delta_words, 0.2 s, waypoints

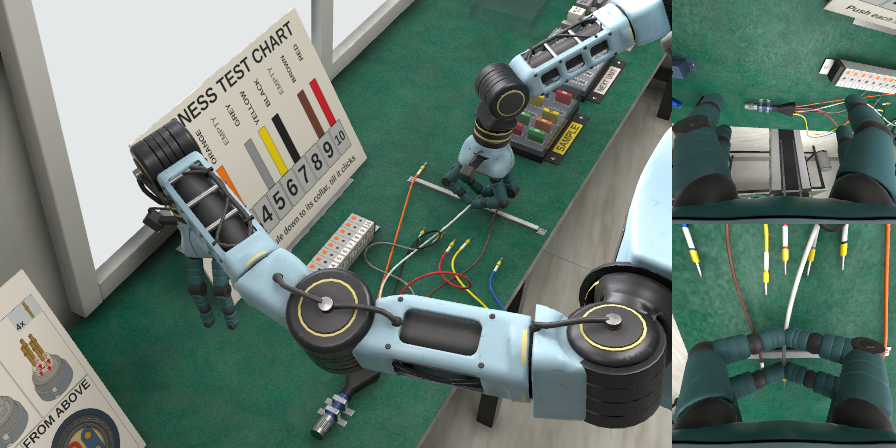R 249 1091 1160, -7 99 -8, -86 -2 52, 0, tips 19 -5 109, 19 6 109, -19 6 108, -19 -5 108. L -114 948 857, 33 94 -4, 33 -8 94, 112, tips 19 66 131, 19 -66 131, -19 -66 131, -19 66 131. Base. Camera 1121, 1 70 71, 100 -1 0

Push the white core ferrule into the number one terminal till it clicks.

R right 16 down 9 near 9 cw 1t500509492i500486488m500488490r500512490 L right 0 B500500500
